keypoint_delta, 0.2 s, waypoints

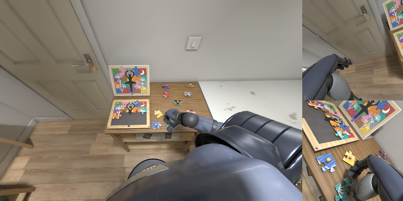R 119 643 297, -1 100 0, -49 -1 87, 21, tips 15 29 124, 24 65 125, 6 65 125, -9 40 66, -22 39 59. L -451 311 43, 0 100 0, 44 0 -90, 96, tips 15 12 123, 21 -106 124, 4 -106 125, -13 -107 122, -28 -104 102. Base. Head -26 54. Camera 697, 0 81 59, 100 0 0

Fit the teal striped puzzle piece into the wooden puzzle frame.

R513508499502500495502500505t500500500i500500500m500500500r500500499l500500500 L499500501 B500500500
